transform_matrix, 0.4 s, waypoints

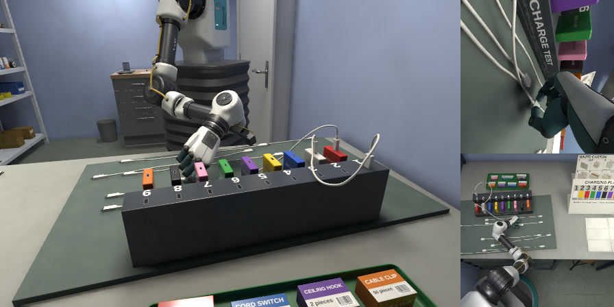R 297 -545 26, -55 -36 -76, 54 -84 0, 4, tips 18 32 108, 18 58 108, 7 45 61, -10 43 55, -22 42 50. Base. Camera 713 -992 347, -49 78 -39, 85 52 -2
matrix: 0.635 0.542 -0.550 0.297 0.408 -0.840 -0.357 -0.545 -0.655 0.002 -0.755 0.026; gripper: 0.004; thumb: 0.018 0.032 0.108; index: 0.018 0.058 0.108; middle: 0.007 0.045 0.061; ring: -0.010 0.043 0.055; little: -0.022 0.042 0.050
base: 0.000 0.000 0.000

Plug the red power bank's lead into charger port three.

matrix: 0.639 0.542 -0.546 0.297 0.407 -0.840 -0.359 -0.545 -0.653 0.007 -0.757 0.022; gripper: 0.000; thumb: 0.020 0.048 0.098; index: 0.021 0.045 0.101; ring: -0.010 0.044 0.056; little: -0.022 0.042 0.051
